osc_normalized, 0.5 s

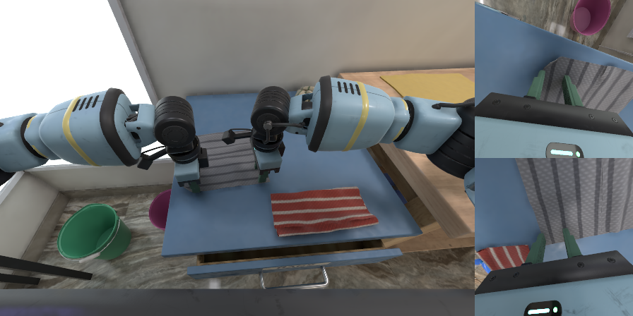R 494 -64 142, 0 0 -100, 99 17 0, 35. L 463 113 141, 0 0 -100, 99 17 -1, 35. Base. Head 0 52. Camera 206 0 572, 62 0 -79, 0 -100 0

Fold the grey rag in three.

[-0.004, 0.001, -0.036, 0.000, 0.000, 0.000, 0.36, -0.001, 0.001, -0.033, 0.000, 0.000, 0.000, 0.36, 0.000, 0.000, 0.000, 0.000, 0.000]
